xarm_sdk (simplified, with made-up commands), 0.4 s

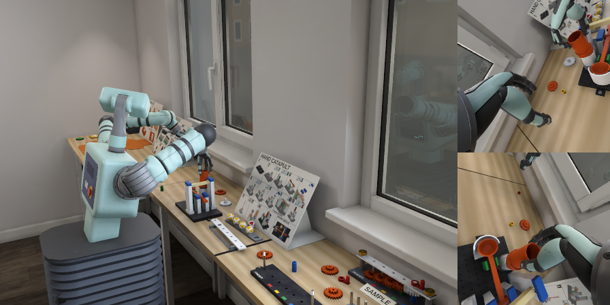R 498 154 171, -15 -7 -99, 85 49 -17, 34, tips 12 18 105, 20 64 106, 3 65 104. L 501 352 218, 0 0 -100, -87 49 0, 57, tips 12 -5 105, 18 -74 105, 3 -74 105. Base. Camera -273 -1656 816, 43 86 -27, 89 -46 -3
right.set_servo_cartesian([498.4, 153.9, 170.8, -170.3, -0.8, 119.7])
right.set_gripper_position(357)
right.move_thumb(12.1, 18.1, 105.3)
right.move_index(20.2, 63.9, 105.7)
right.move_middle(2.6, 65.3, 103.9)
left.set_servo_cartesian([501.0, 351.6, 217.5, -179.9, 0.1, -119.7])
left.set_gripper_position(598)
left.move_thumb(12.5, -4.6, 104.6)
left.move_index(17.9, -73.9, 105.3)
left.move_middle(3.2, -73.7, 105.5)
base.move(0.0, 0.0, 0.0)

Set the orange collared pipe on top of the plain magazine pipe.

right.set_servo_cartesian([494.6, 151.9, 165.1, -170.2, -1.1, 119.6])
right.set_gripper_position(204)
right.move_thumb(12.9, 30.3, 103.1)
right.move_index(19.9, 59.0, 104.9)
right.move_middle(2.9, 60.1, 102.5)
left.set_servo_cartesian([501.3, 351.2, 217.7, -179.9, 0.1, -119.6])
left.move_thumb(12.5, -4.4, 104.6)
left.move_index(17.9, -73.7, 105.3)
left.move_middle(3.2, -74.1, 105.5)
base.move(0.0, -0.1, 0.0)
